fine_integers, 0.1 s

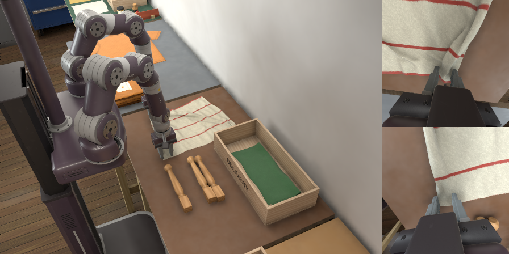R 302 4 813, 0 0 -100, 100 0 0, 33. L 334 269 815, 0 0 -100, -100 0 0, 31. Base. Camera 67 -1070 1923, 24 71 -66, 93 -37 -6
30158,423,81346,22175,22224,14,3307,33397,26869,81503,-22237,22148,-45,3123,0,0,0

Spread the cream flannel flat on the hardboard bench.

30430,383,80993,22184,22227,5,2597,33659,26884,81323,-22238,22193,-23,2369,7,0,0
